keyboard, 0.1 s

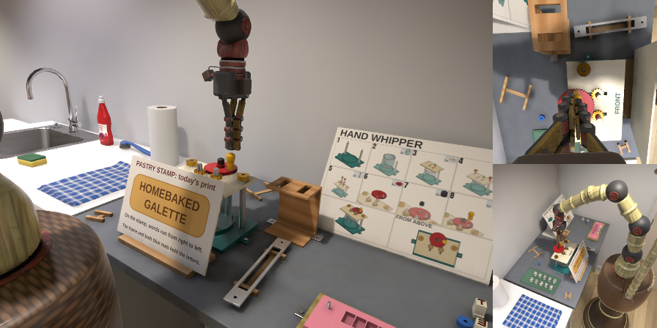R -33 215 786, 0 100 -1, -57 -1 -82, 0. Base. Camera 448, 1 33 95, 100 -3 0

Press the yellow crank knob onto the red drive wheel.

> r5
